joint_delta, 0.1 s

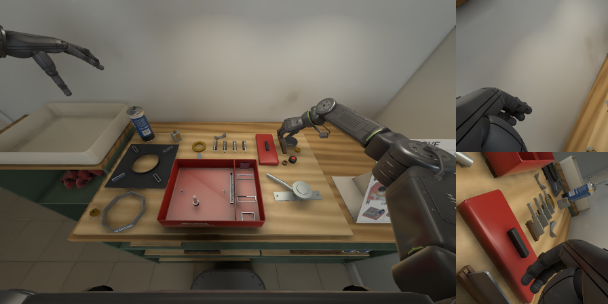R joints 78 40 -86 49 124 -60 -101, 663 -267 90, 37 0 -93, 0 100 0, 20, tips 12 23 105, 20 55 105, 5 56 105, -8 34 55, -18 33 50. L joints 145 76 -120 94 118 -59 -16, 522 361 408, 26 -16 -95, -81 50 -31, 81, tips 13 10 103, 18 -89 104, 3 -90 105, -11 -90 102, -24 -88 86. Torso joints 748. Base. Head 0 48. Camera 133 1 567, 67 0 -74, 0 -100 0

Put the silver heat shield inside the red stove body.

R475492512479507508472501t500500500i500500500m500500501r500500500l500500500 B500500500
